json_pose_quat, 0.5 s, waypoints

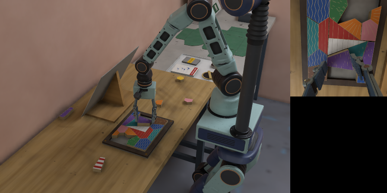R 364 118 57, 0 0 -100, 94 34 0, 63. Base. Camera -299 1390 1086, 39 -75 -54, -89 -46 -1
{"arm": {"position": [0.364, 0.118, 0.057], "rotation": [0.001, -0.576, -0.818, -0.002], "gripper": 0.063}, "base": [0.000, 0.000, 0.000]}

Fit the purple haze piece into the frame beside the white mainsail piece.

{"arm": {"position": [0.363, 0.119, 0.045], "rotation": [-0.001, -0.576, -0.818, -0.006], "gripper": 0.057}}
